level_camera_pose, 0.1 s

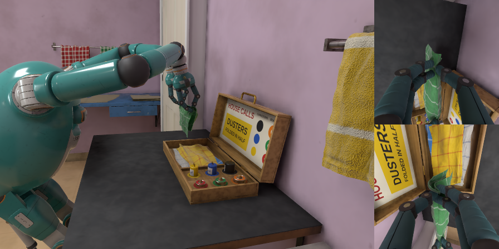R 21 204 1059, 29 95 8, -92 30 -24, 0, tips 0 -6 146, 12 7 148, -12 0 145. L -25 210 1242, 28 96 7, 93 -29 22, 0, tips 0 6 146, 12 -12 147, -12 -10 147. Base. Camera 413, 0 25 97, 100 -2 0
R505551515529595508408530476000t500500500i500500500m500500500 L494553561528596507593471522000t500500500i500500500m500500500 B500500500

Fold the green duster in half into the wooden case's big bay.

R507551508529595508408530476000t500507497i500493497m500498499 L495553554529595508593470522000t500491496i500506498m500507497
